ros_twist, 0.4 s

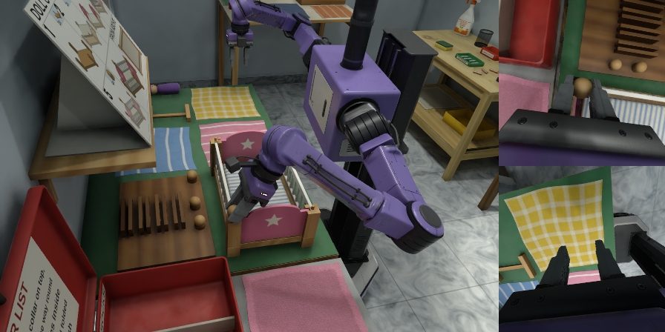R 349 -371 162, 0 0 -100, -100 -9 0, 43. L 438 421 150, 48 4 -88, 8 -100 0, 28. Base. Camera 511 1031 793, -13 -76 -63, -99 12 5

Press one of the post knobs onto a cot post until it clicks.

right_twist: {linear: {x: 0.000, y: 0.000, z: 0.000}, angular: {x: 0.00, y: 0.00, z: 0.00}}
right_gripper: {position: 0.043}
left_twist: {linear: {x: 0.000, y: 0.000, z: -0.009}, angular: {x: 0.00, y: 0.00, z: 0.00}}
left_gripper: {position: 0.000}
cmd_vel: {linear: {x: 0.000, y: 0.000}, angular: {z: 0.000}}
